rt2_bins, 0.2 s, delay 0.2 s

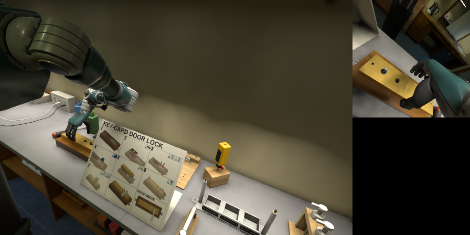R 400 98 98, 2 5 -100, -96 28 -1, 76, tips 15 1 125, 21 92 126, 4 92 126, -13 92 122, -27 90 109. Base. Camera -308 -490 637, 90 10 -42, 17 -98 11

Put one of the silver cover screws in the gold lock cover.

0 128 128 128 128 128 128 52 128 128 128 128 128 128 128 128 128 128 128 128 128 128 128 128 128 128
